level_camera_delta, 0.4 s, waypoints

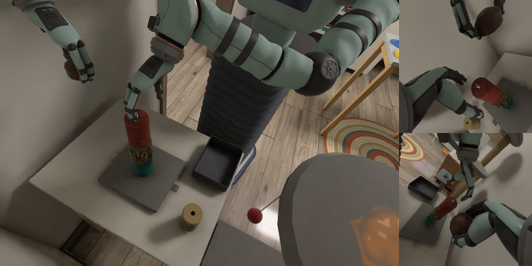R -208 295 362, 0 100 0, 73 0 -68, 44, tips 13 11 104, 17 68 106, 3 67 105. L -69 342 324, 1 100 1, 59 -1 80, 70, tips 13 2 105, 18 -81 105, 4 -80 105. Base. Camera 672, 12 79 60, 99 -15 0

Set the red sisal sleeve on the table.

R494499502500502501485t501515498i500489499m501494499 L475539497499497500501t500500499i500500499m500500499 B500500500
